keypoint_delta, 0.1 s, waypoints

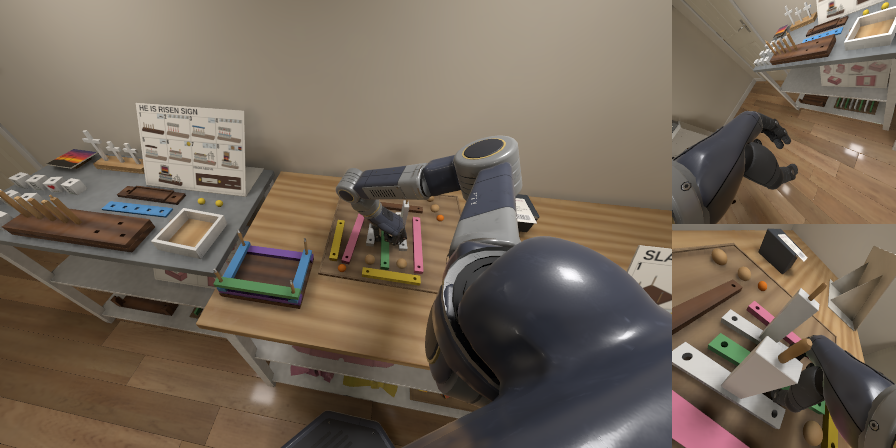R 157 597 509, 1 100 0, 99 0 -15, 29, tips 15 26 124, 24 68 125, 6 72 126, -10 40 66, -21 39 59. L -537 400 -21, 0 100 0, 70 0 -72, 32, tips 15 -23 124, 23 -70 125, 7 -70 125, -10 -40 66, -22 -39 59. Base. Head -34 46. Camera 621, 0 72 69, 100 0 0

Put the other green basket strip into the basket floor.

R499502500510500498490500501t500505500i500495500m500493500r500500500l501500499 L500500500503500497497499504t500501500i500500500m500500500r500499499l501500499 B500500500 E503499
